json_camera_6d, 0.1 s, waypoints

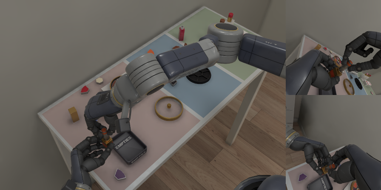R -95 92 738, 5 65 76, -98 -12 17, 4, tips 15 37 124, 24 59 125, 6 54 124, -10 41 57, -21 41 52. L -99 129 775, 69 -47 54, 72 50 -48, 16, tips 15 -31 124, 21 -62 125, 4 -63 125, -12 -57 122, -28 -59 109. Base. Camera 1581, -1 -63 -78
{"right": {"position": [-0.095, 0.092, 0.738], "rotation": [-0.200, 0.755, -0.625, -0.978, -0.119, 0.170], "gripper": 0.004, "thumb": [0.015, 0.037, 0.124], "index": [0.024, 0.059, 0.125], "middle": [0.006, 0.054, 0.124], "ring": [-0.010, 0.041, 0.057], "little": [-0.021, 0.041, 0.052]}, "left": {"position": [-0.099, 0.129, 0.775], "rotation": [0.040, -0.726, -0.686, 0.720, 0.497, -0.484], "gripper": 0.016, "thumb": [0.015, -0.031, 0.124], "index": [0.021, -0.062, 0.125], "middle": [0.004, -0.063, 0.125], "ring": [-0.012, -0.057, 0.122], "little": [-0.028, -0.059, 0.109]}, "base": [0.000, 0.000, 0.000]}

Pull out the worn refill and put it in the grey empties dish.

{"right": {"position": [-0.095, 0.089, 0.734], "rotation": [-0.201, 0.754, -0.625, -0.978, -0.119, 0.170], "gripper": 0.000, "thumb": [0.017, 0.050, 0.119], "index": [0.022, 0.052, 0.123], "middle": [0.006, 0.050, 0.122], "ring": [-0.010, 0.041, 0.057], "little": [-0.021, 0.040, 0.053]}, "left": {"position": [-0.099, 0.128, 0.775], "rotation": [0.043, -0.726, -0.686, 0.720, 0.499, -0.482], "gripper": 0.002, "thumb": [0.017, -0.057, 0.114], "index": [0.021, -0.045, 0.119], "middle": [0.005, -0.054, 0.122], "ring": [-0.012, -0.057, 0.122], "little": [-0.028, -0.058, 0.109]}, "base": [0.000, 0.000, 0.000]}
